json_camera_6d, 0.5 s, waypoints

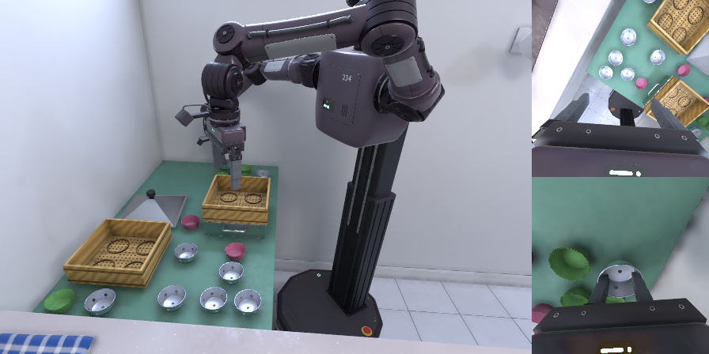R -213 -73 1520, 20 83 52, -21 -48 85, 40. L -93 -10 687, -3 88 47, -46 -43 78, 110. Base. Camera 715, 3 -88 -47
{"right": {"position": [-0.213, -0.073, 1.520], "rotation": [-0.957, 0.280, -0.074, -0.206, -0.480, 0.853], "gripper": 0.040}, "left": {"position": [-0.093, -0.010, 0.687], "rotation": [-0.890, 0.192, -0.414, -0.455, -0.433, 0.778], "gripper": 0.110}, "base": [0.000, 0.000, 0.000]}

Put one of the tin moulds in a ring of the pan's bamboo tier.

{"right": {"position": [-0.194, -0.082, 1.403], "rotation": [-0.957, 0.281, -0.072, -0.205, -0.480, 0.853], "gripper": 0.042}, "left": {"position": [-0.093, -0.010, 0.686], "rotation": [-0.890, 0.191, -0.414, -0.455, -0.433, 0.778], "gripper": 0.110}, "base": [0.000, 0.000, 0.000]}
